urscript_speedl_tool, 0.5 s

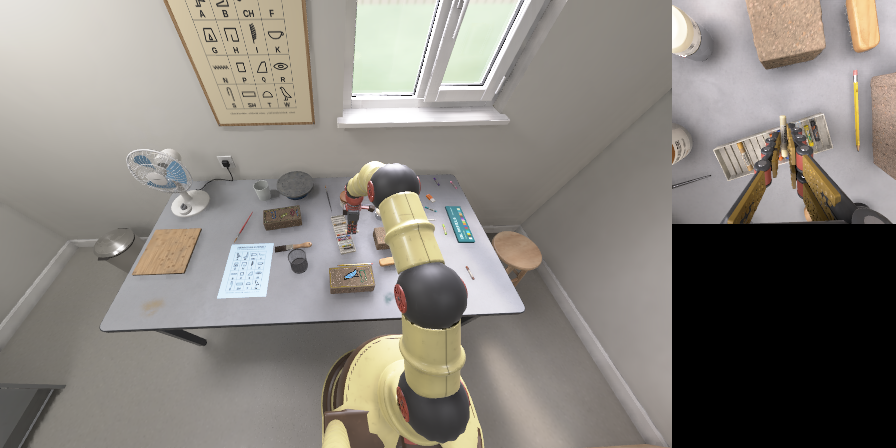R 80 913 651, 1 100 -2, -5 -2 -100, 10. Base. Head -3 53. Camera 992, 0 80 60, 100 0 0

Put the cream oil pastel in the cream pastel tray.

speedl(in_tool([-0.100, -0.151, 0.031, 0.00, -0.01, -0.46]), a=5)
rq_move(241)
set_base([0.000, 0.000, 0.000])
set_head([0.00, 0.00])
